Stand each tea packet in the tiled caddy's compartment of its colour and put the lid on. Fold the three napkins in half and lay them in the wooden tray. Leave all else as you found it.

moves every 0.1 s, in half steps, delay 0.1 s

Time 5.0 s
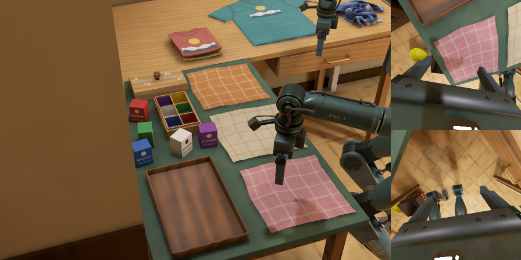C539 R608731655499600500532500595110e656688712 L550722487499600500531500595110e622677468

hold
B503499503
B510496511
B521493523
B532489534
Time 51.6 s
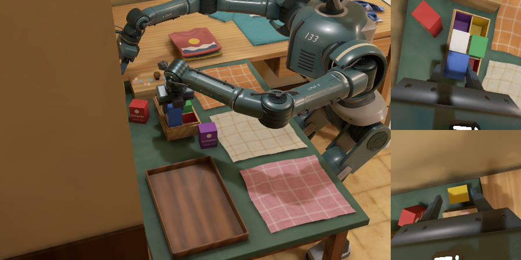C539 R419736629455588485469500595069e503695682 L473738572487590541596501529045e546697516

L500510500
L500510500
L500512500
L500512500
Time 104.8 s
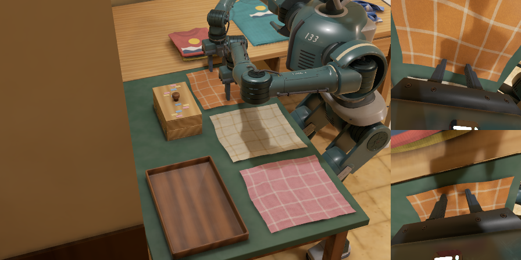C539 R512759666499600499596501529044e542699735 L526759617499600500596501530043e536697543

R500506500 L500506500
R500506500 L500506500
R500506500 L500506500
R500506500 L502506501
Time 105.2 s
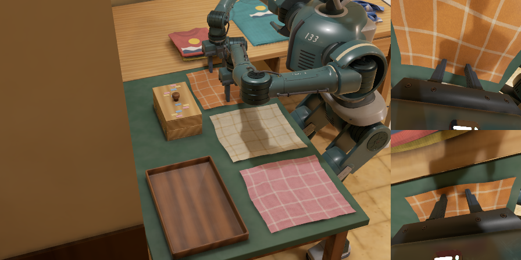C539 R512761666499600499596501529044e542699735 L525761617499600500596501530043e536698543

R500506500 L502506501
R500504500 L500504500
R500506500 L500506500
hold
R500506500500500500494 L500506500500500500494
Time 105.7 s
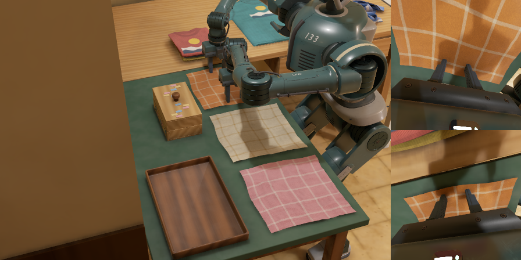C539 R512761666499600500596501529044e542699735 L526762617499600500596501530043e536698543

hold
R500504500
hold
R500504500498500499493 L497504501499500502494
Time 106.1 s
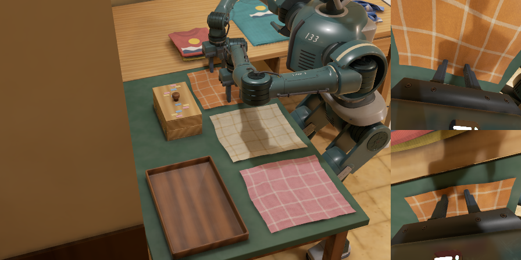C539 R512761666499600500596501529039e542699735 L526762617499600500596500530038e536698543

hold
L498506499
R500506500
R500506500500500500494 L498504499500500500493
hold
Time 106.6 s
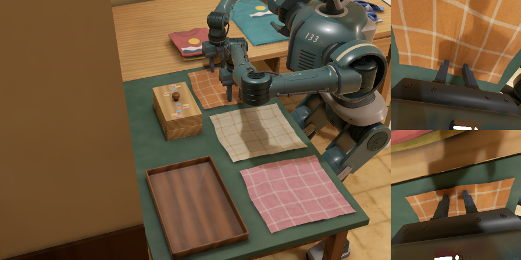C539 R512761666500600499596501529028e542699735 L526762617499600500596501529028e536698543

L496506500
hold
R500504500500500500493 L496506500499498502494
hold
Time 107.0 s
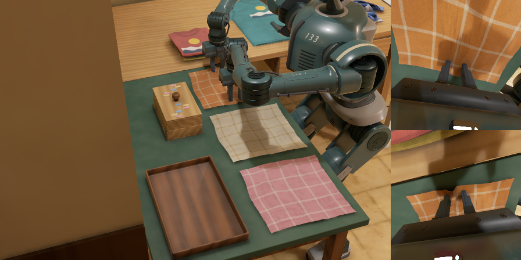C539 R512761666499600499596501529020e542699735 L526762617499600500595501530020e536698543

R499506502
L497504498
R499506502500500500493 L497504498500500500493
L497506498
R500506500
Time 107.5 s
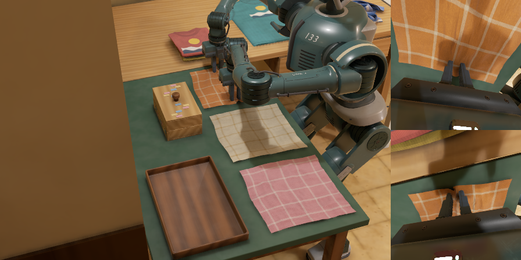C539 R512761666499600499596501529014e542699735 L526762617500600500595500530014e536698543

hold
R500504500501500498493 L498506499499500502493
R500506500501500498493 L498506499499500502493
L498506499500500500500
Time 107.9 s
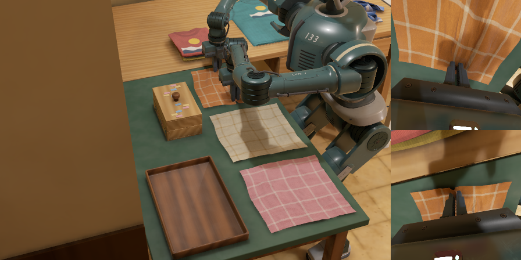C539 R512761666499600499596501529004e541699735 L526762617499600500595501530005e536698544

R501506503500500500495
hold
hold
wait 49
R502502501 L497500498
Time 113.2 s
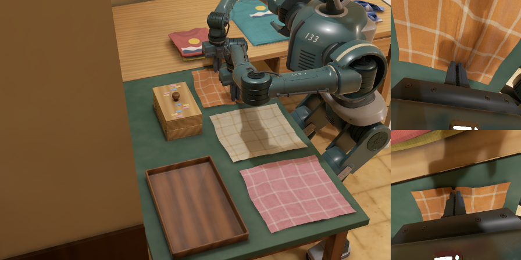C539 R512761666499600499596501530002e542699735 L526762617499600500595501530005e536698543

R502494501 L497492498
R501482503 L499480497499500502495
R499470502501502498500 L501470498
R500462500 L500464500
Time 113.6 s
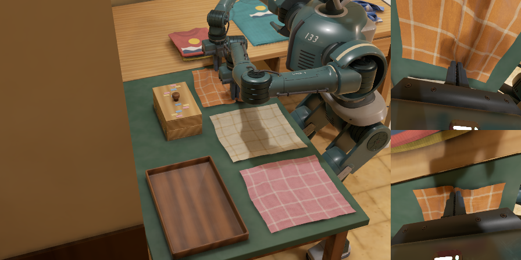C539 R512758666500600500596500529002e542699735 L526758617499600500595501530002e536696543

R500462500 L500462500
R500466500 L500464500
R500472500 L500472500
R498480499 L500482500
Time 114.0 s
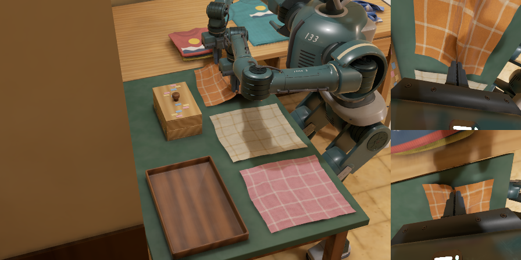C539 R512751666500600500596500529002e542698735 L526751617499600500596501530002e536693543

R500488500 L500490500
L500494500
hold
hold
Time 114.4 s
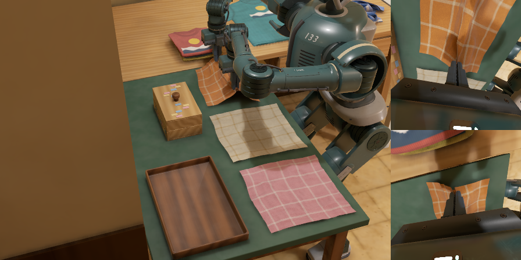C539 R512748666500600500596500529002e542697735 L526748617499600500596501530002e536692543

hold
R500504500 L500506500
R500510500 L500512500
R500518500 L500518500
R500524500 L500522500
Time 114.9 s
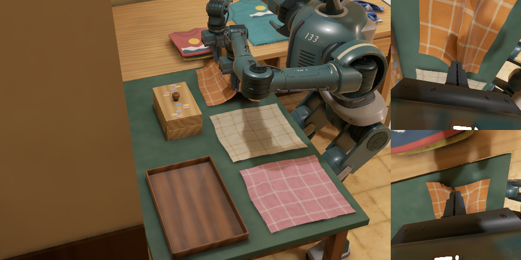C539 R512751666500600500596500529002e542698735 L526751617499600500595501530002e536693543

R500528500 L500528500
R500530500 L500530500
R500526500497500501500 L500528500
R500520500 L502522501
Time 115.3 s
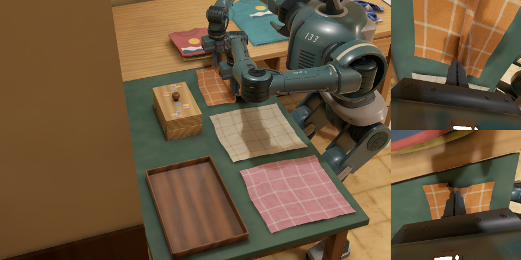C539 R512757666500600499596500529002e542699735 L526757617499600500596501530002e536696543

R500516500 L500516500
R500510500500500500525 L500510500498498499525
hold
L500502500501500498500
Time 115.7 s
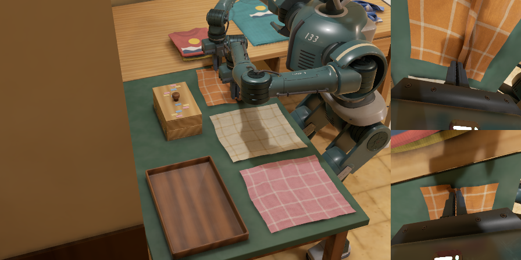C539 R512759666500600499596500529014e542699735 L526759617499600499595501530013e536698544

hold
hold
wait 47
R500496500502500501500
R502490501502498501518
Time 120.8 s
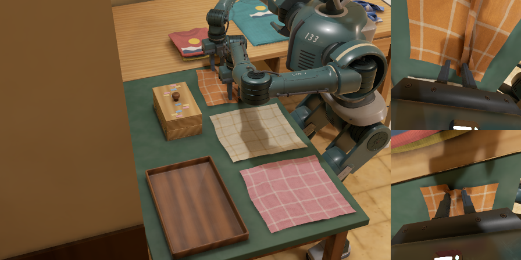C539 R512759666500600499596500529027e542699735 L526759617500600500595500530027e536698543

R506492501
R511498502
R508502503
R503504502
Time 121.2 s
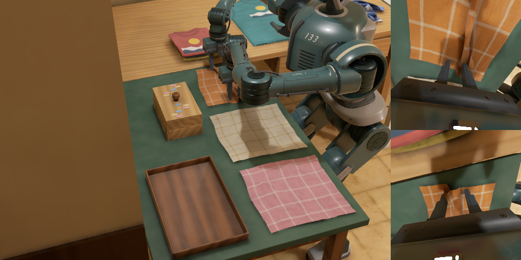C539 R514758666499600499596501530045e543699736 L526759617500600500595500530027e536698543

R500504500
R500506500
R500508500
R500510500
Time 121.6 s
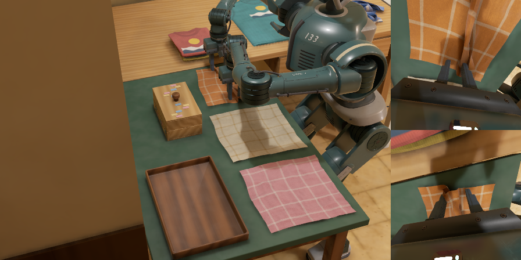C539 R514759667500600499596501530045e543699736 L526759617500600500595500530027e536698543

hold
hold
hold
R498500499 L500502500
R497502498 L500504500
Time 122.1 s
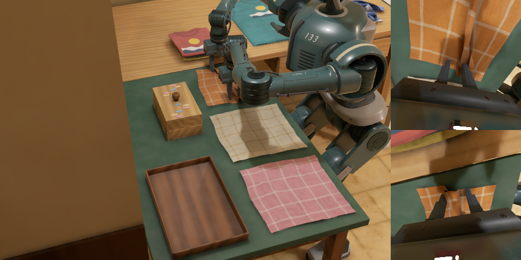C539 R514760667500600499596501530045e543699736 L526759617500600500595500530027e536698543

R497506498 L500506500
R497506501 L500506500
R499506502 L500506500
R500506500 L500506500
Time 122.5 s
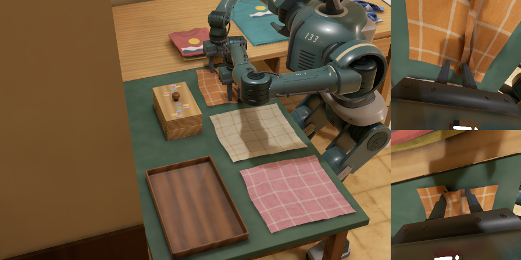C539 R513761666500600499596501530045e542700735 L526760617500600500595500530027e536699543

R500504500 L500504500
R500504500 L500504500
R500506500 L500506500
hold
